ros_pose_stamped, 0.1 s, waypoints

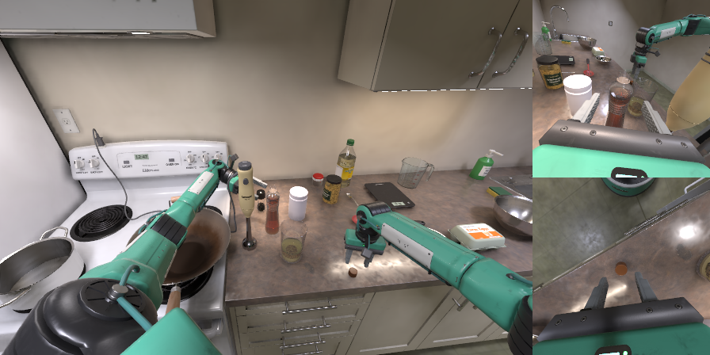R 682 118 72, 0 1 -100, -44 90 1, 50. L 653 526 197, 27 -93 -25, -96 -28 0, 78. Camera 126 61 696, 66 54 -53, 63 -77 0
right_pose: {position: {x: 0.6819, y: 0.1180, z: 0.0725}, orientation: {x: 0.225, y: -0.974, z: -0.004, w: 0.001}}
right_gripper: {position: 0.0500}
left_pose: {position: {x: 0.6532, y: 0.5257, z: 0.1968}, orientation: {x: 0.633, y: -0.474, z: 0.489, w: 0.367}}
left_gripper: {position: 0.0780}

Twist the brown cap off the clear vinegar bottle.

right_pose: {position: {x: 0.6817, y: 0.1180, z: 0.1024}, orientation: {x: 0.226, y: -0.974, z: -0.004, w: 0.001}}
left_pose: {position: {x: 0.6430, y: 0.5597, z: 0.2058}, orientation: {x: 0.634, y: -0.475, z: 0.488, w: 0.367}}
